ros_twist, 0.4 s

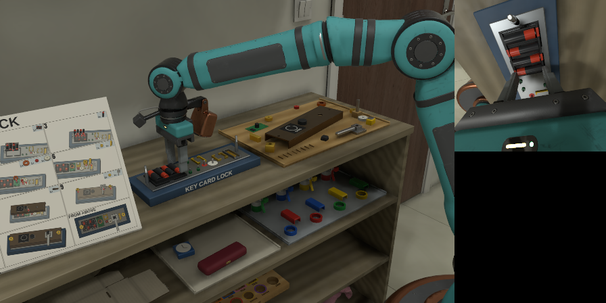R 774 287 55, 0 0 -100, 95 -31 0, 49. Base. Camera 32 1051 592, 54 -72 -43, -81 -59 -4

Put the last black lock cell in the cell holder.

twist: {linear: {x: 0.000, y: -0.001, z: 0.006}, angular: {x: 0.00, y: 0.00, z: 0.00}}
gripper: {position: 0.059}
cmd_vel: {linear: {x: 0.000, y: 0.000}, angular: {z: 0.000}}
